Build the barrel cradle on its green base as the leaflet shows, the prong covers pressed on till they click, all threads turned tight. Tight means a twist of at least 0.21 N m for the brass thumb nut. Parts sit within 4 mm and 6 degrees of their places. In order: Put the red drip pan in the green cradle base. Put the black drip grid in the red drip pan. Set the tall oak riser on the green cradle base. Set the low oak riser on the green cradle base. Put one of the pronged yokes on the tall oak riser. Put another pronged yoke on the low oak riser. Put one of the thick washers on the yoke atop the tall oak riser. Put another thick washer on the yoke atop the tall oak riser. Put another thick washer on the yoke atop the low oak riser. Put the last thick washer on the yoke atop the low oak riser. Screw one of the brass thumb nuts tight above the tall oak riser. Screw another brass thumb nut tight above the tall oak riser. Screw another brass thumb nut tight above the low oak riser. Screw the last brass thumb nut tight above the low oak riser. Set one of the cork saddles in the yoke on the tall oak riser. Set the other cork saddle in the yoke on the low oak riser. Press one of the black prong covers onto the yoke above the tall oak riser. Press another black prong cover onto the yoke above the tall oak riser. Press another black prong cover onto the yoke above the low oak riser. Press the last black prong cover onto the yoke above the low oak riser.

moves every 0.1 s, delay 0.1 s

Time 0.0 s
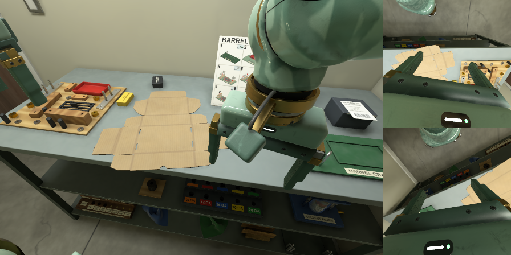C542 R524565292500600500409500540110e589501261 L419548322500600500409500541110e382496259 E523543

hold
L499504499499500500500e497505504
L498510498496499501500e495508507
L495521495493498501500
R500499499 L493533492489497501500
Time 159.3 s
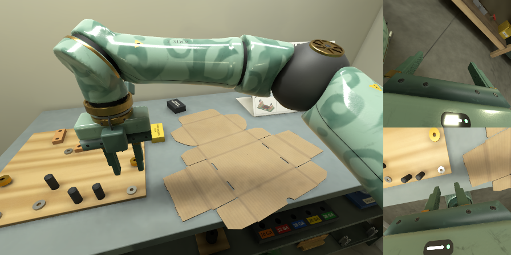C534 R469571313499600500597501524035e541522311 L431717144530551419418470451110e419616186 E486534

hold
R501499500
hold
hold
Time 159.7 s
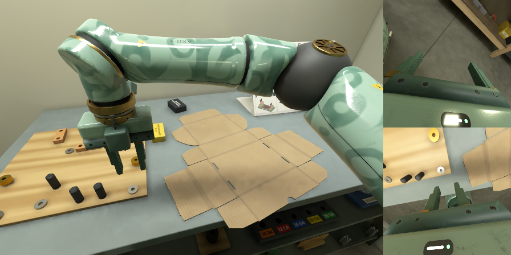C534 R469571314499600500597501524035e542522311 L431717144530551419418470451110e419616186 E486534

hold
R498505502
R495512505
R491521509
R489525511499499500500
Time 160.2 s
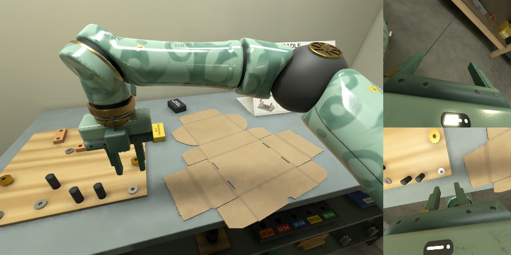C534 R468574315499600500597500524035e539525311 L431717144529551419418470451110e419616186 E486534

R490521509
R494513506
R497505502
R500501500
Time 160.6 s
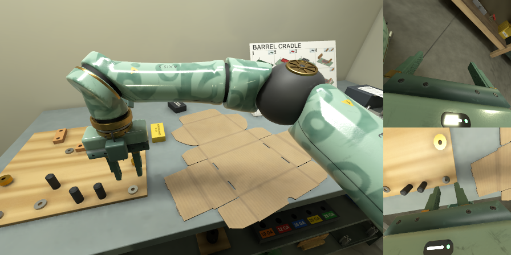C534 R464582319500600499597501525035e536529311 L431717144530551419418470451110e419616186 E486534

hold
hold
hold
R500504499
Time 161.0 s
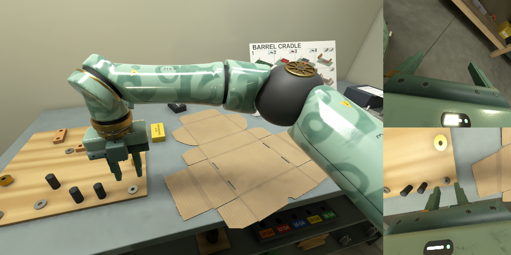C534 R464582319499600500597501525035e536529312 L431717144530551419418470451110e419616186 E486534

R500510499
R500517498
R499522498
R500522499
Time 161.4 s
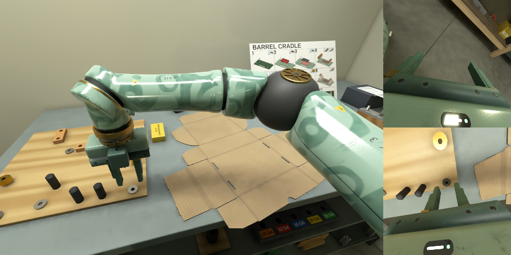C534 R464589318499600499597501525035e536533312 L431717144530551419418470451110e419616186 E486534

R500519499
R500512500
R500507499
R500503500
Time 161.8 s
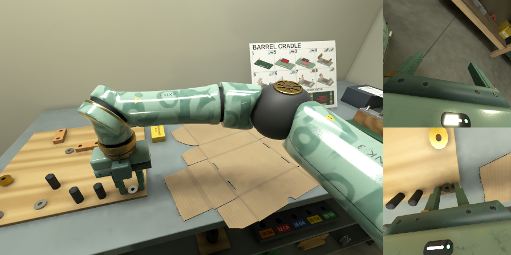C534 R464595318500600499597501524035e536537313 L431717144530551419418470451110e419616186 E486534

hold
hold
hold
R500500499500500500466
hold
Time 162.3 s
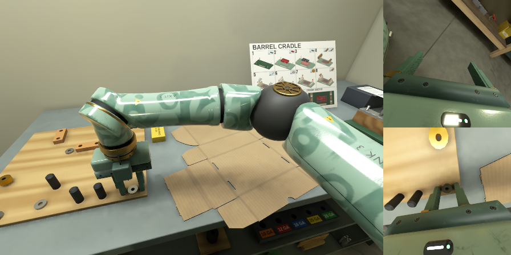C534 R464595318499600499597501525023e536537313 L431717144530551419418470451110e419616186 E486534

hold
hold
hold
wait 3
R501499500
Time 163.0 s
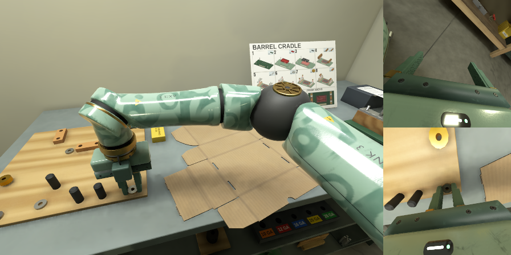C534 R464595318499600499597501524022e536537313 L431717144530551419418470451110e419616186 E486534

hold
R500495500
R500486500
R500472500
R502456500
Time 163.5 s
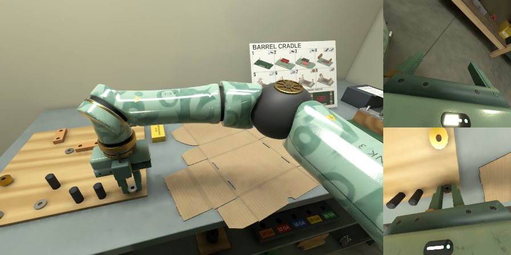C534 R464591318499600499597501525022e536533312 L431717144530551419418470451110e419616186 E486534

R509450501
R521455504
R535469507
R550482510
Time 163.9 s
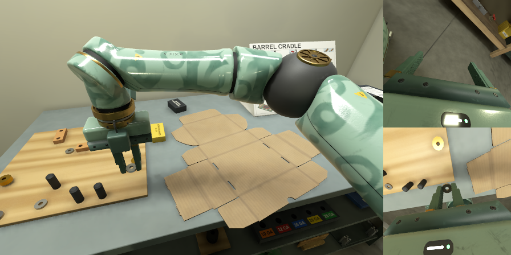C534 R470573320499600500597501525022e545522312 L431717144530551419418470451110e419616186 E486534

R560492512
R565498513
R567500514
R567500514
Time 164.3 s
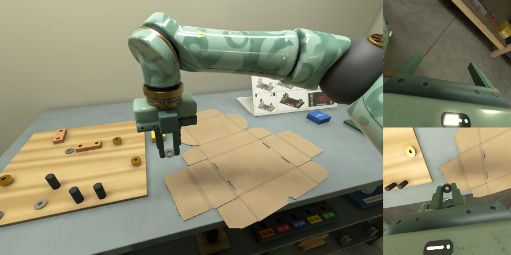C534 R495569325499600500597501525022e570521312 L431717144530551419418470451110e419616186 E486534

R567500514
R568501514
R568500514
R568501513
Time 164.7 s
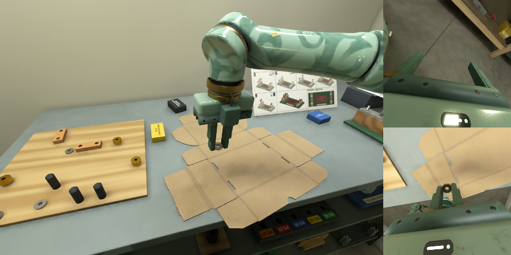C534 R523569331499600500597501525022e594522305 L431717144530551419418470451110e419616186 E486534

R567500513
R567500514
R567500514
R568501515
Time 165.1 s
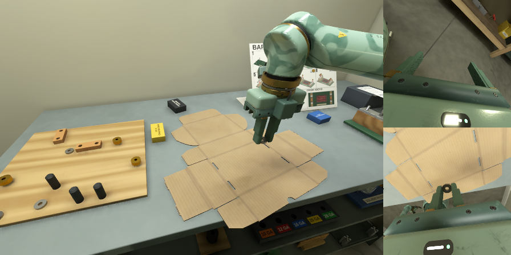C534 R551569337499600500597501525022e612525294 L431717144530551419418470451110e419616186 E486534

R568500514
R568500514
R568500514
R568501515
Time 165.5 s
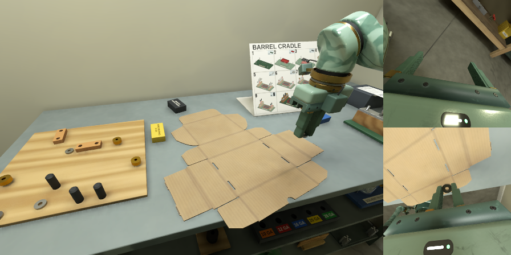C534 R579569343499600500597501525022e622529284 L431717144530551419418470451110e419616186 E486534

R568500515
R568500514
R564500513
R557500511
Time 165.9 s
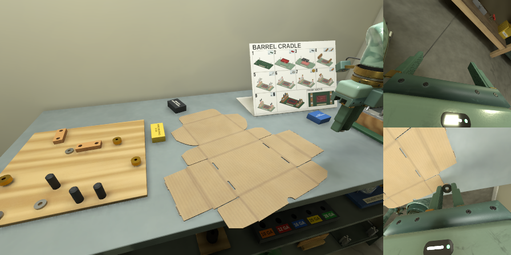C534 R607569349498600500597501525022e625531280 L431717144530551419418470451110e419616186 E486534

R544500509
R530500506
R517500504
hold
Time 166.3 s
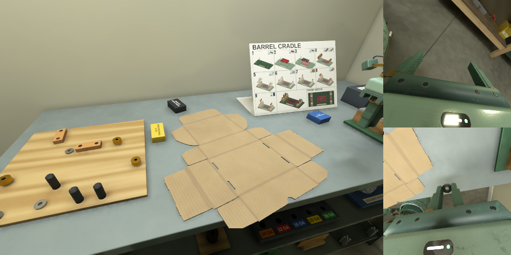C534 R623569352499600500597501525022e624530281 L431716144530551419418470451110e419616186 E486534

R502500500
hold
hold
B500498500
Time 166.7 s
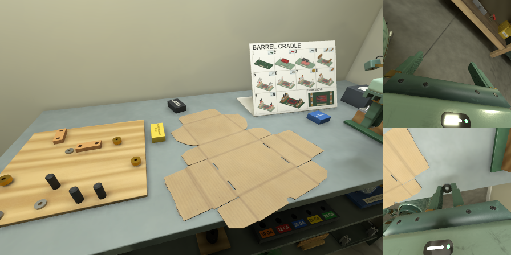C534 R624569352500600501597500525022e624530281 L431717144529551419418470451110e419616186 E486534

B500490500
B500479500
B500468500
B500460500
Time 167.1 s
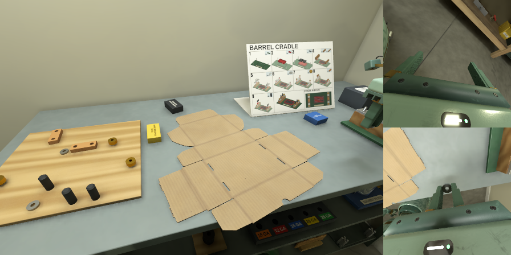C534 R624569352500600501597500525022e625530281 L431717144530551419418470451110e419616186 E486534

B499453500
B499448500
B500445500
B500446500
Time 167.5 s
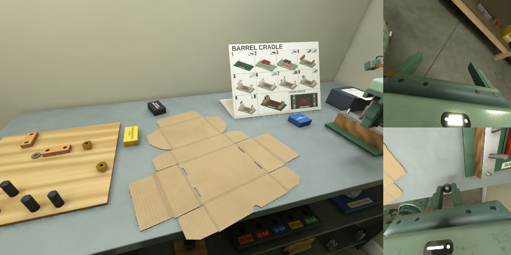C534 R624569352500600501597500525022e624530281 L430717144530551419418470451110e419616186 E486534

B500449500
B499455500
B500463500
B500471500
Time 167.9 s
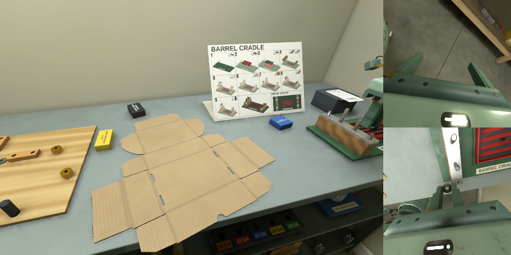C534 R624570352500600501597500525022e624530281 L430716144529551419418469451110e418616186 E486534

B500482500
hold
hold
hold
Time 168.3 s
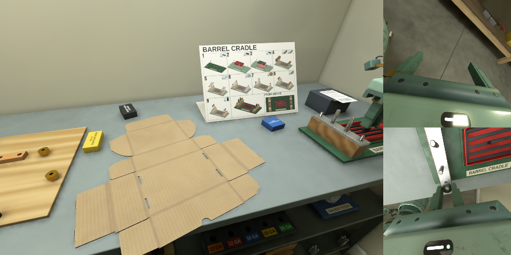C534 R624569352500600501597500525022e624530281 L431717144529551419418470451110e419616186 E486534

hold
hold
hold
R500500499
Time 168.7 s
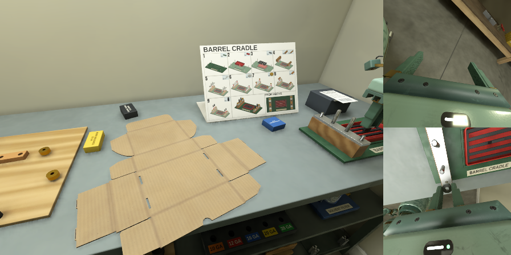C534 R624569352500600501597500525022e624530281 L431717144529551419418470451110e419616186 E486534

R501504498
R501508496
R500509496
R500507497
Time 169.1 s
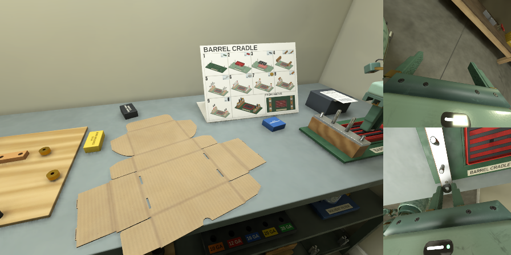C534 R625572351500600501597500525022e626532280 L431717144529551419418470451110e419616186 E486534

R500504498
hold
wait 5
R500501500
R500503500
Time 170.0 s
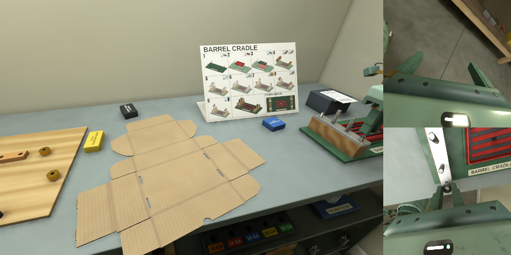C534 R625573351500600501597500525022e626533279 L431717144529551419418470451110e419616186 E486534

R499505499
R499505499
R499505499
R500505500
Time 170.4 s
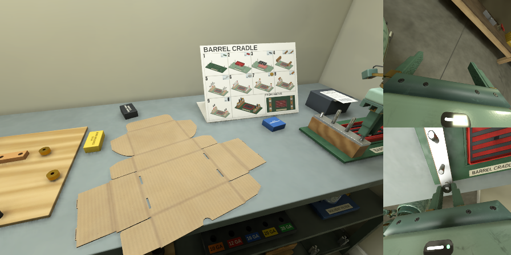C534 R624576351500600501597500525022e626534279 L431717144529551419418470451110e419616186 E486534

R500505500
R500505500
R500505499
R500505499
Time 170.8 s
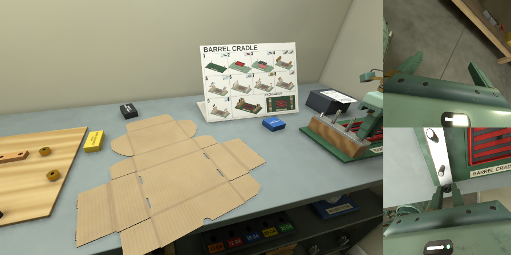C534 R624578351500600501597500525022e627535279 L431717144529551419418470451110e419616186 E486534

R500505499
R500506500
R500506500
hold
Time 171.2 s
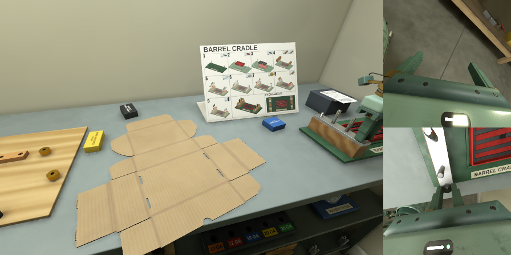C534 R624581351500600501597500525022e627536278 L431717144529551419418470451110e419616186 E486534

R500501499
hold
hold
R500501500500500500513
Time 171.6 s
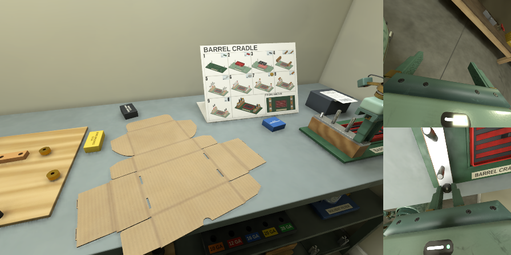C534 R624581351500600501597500525022e627536278 L431717144529551419418470451110e419616186 E486534

hold
hold
hold
hold
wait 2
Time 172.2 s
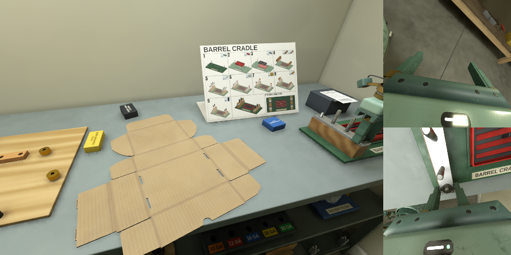C534 R624581351500600501597500525035e627536278 L431716144529551419418470451110e419616186 E486534

hold
R500497499
R500492499
R499486499500499500500
R495479499500497500500
R489476497500493500500
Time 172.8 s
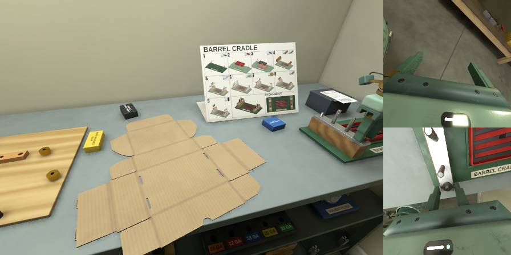C534 R624577350500600501597500526035e627534279 L431716144529551419418470451110e419616186 E486534

R476480494500486500500
R465488491500480500500
R462495491499478500500
R466498492499480500500
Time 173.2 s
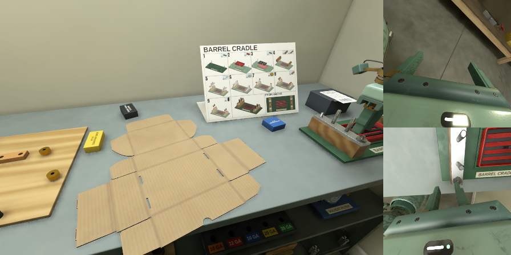C534 R613570348500600501589499546035e627532278 L431717144529551419418470451110e419616186 E486534

R476500494500486500500
R486500496500492501500
R494499498
R498499499500499500500
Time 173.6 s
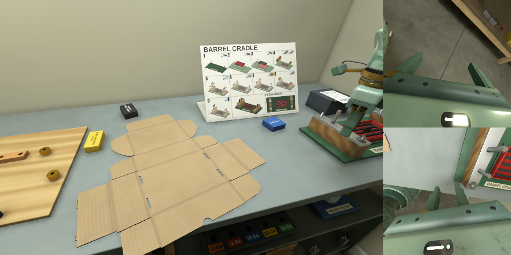C534 R604570346500600501579500562035e626532279 L431717144529551419418470451110e419616186 E486534

hold
hold
B500501501
B502505507
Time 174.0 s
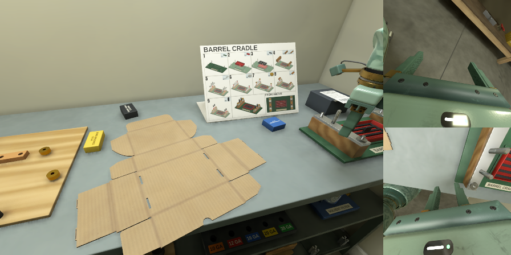C534 R604570346500600501579499562035e626532278 L431717144529551419418470451110e419616186 E486534

B504513516
B507522527
R497499500500500500500 B509530538
B511537547
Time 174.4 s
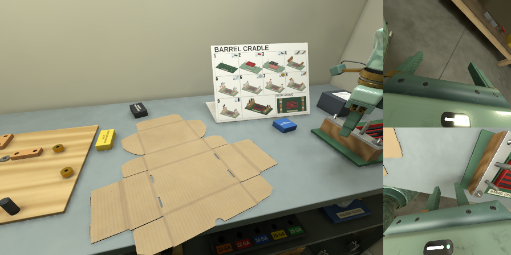C534 R604570346500600501579500562035e623532281 L430716144529551419418469451110e417616184 E486534

B513543555
B515549563
B516555570
B516559575
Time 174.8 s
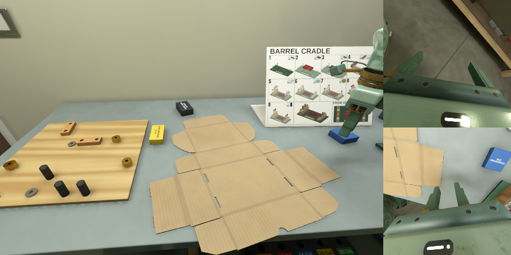C534 R604571346500600501579500562035e621532282 L430716144529551419418469451110e415616183 E486534

B517563579
B517565582
B517566582
B517565581
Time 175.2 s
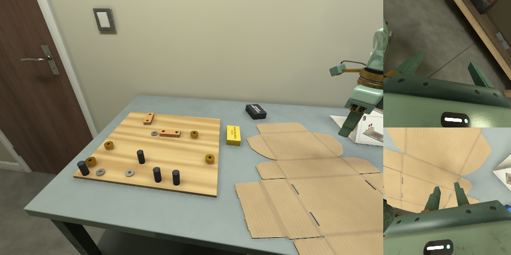C534 R604570346500600500579500562035e620532282 L431716144530551419418470451110e415616183 E486534

B517563580
B516560577
B515556571
B515552565
